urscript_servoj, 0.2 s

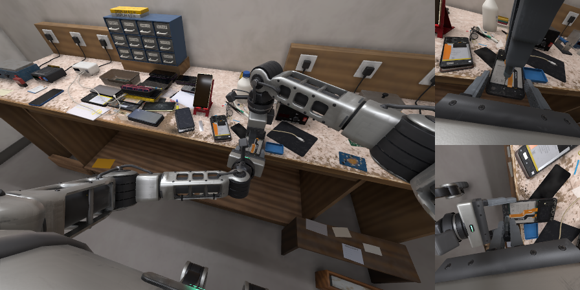R joints 77 3 -82 61 -105 90 -36, 515 12 113, 0 1 -100, 100 5 0, 11. L joints 36 17 -77 90 -30 -64 -96, 526 6 38, 92 -9 -37, -10 -99 0, 74. Torso joints 417. Camera 116 21 507, 64 18 -75, 27 -96 0
servoj([1.3442, 0.0596, -1.4263, 1.0711, -1.8297, 1.5690, -0.6278]) # right
rq_move(228) # right
servoj([0.6223, 0.2884, -1.3384, 1.5767, -0.5155, -1.1193, -1.6669]) # left
rq_move(83) # left
set_torso([0.417])

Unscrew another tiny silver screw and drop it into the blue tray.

servoj([1.3602, 0.0635, -1.4623, 1.0689, -1.7961, 1.5479, -1.1419]) # right
rq_move(255) # right
servoj([0.6215, 0.2899, -1.3383, 1.5815, -0.5187, -1.1216, -1.6684]) # left
rq_move(106) # left
